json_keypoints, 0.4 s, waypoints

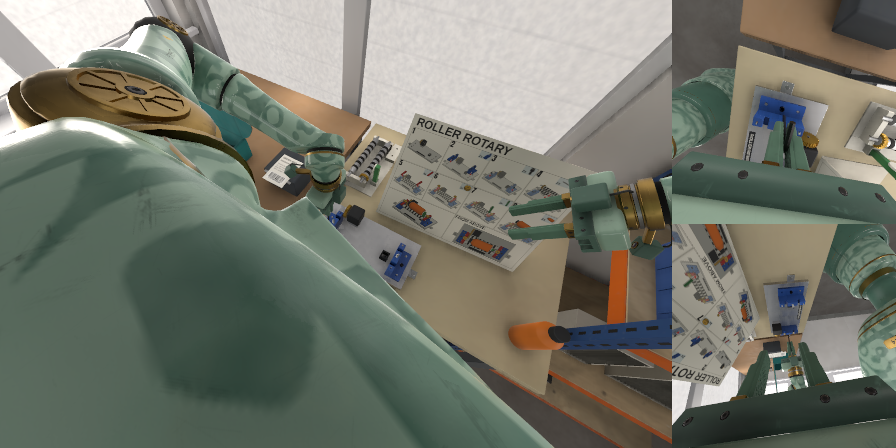R 447 -2 288, -33 57 -75, -87 -50 0, 41. L 268 325 106, 0 0 -100, 93 36 0, 4. Base. Head 50 62. Camera 66 50 663, 30 36 -88, 77 -64 0
{"right": {"points": [486.2, -70.7, 378.6, 473.1, 12.6, 288.0, 420.5, -17.4, 288.3]}, "left": {"points": [267.8, 325.9, 226.4, 278.9, 329.8, 106.3, 256.1, 321.0, 106.4]}, "base": [0.0, 0.0, 0.000], "head": [0.876, 1.082]}

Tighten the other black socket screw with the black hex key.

{"left": {"points": [264.8, 327.2, 220.4, 274.1, 330.4, 100.4, 256.0, 321.8, 100.4]}, "base": [0.1, -0.2, -0.001]}
